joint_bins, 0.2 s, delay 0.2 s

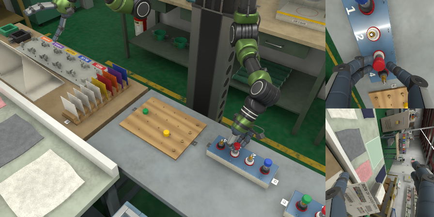R joints 14 15 117 0 -109 0, 648 -362 402, 87 -22 -44, 43 -11 90, 126, tips 0 -75 146, 12 74 147, -12 74 147. L joints 38 3 89 35 -70 118, 463 446 86, 0 0 -100, 95 -31 0, 27, tips 0 22 146, 12 -21 147, -12 -22 147. Torso joints 819. Base. Camera 1137 626 897, -56 -45 -69, -61 79 -1

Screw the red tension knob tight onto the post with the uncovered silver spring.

129 128 128 128 128 128 255 128 128 128 128 128 128 128 128 128 128 127 129 128 128 128 53 128 128 128 128 128 128 128 128 128 128 128 128 128
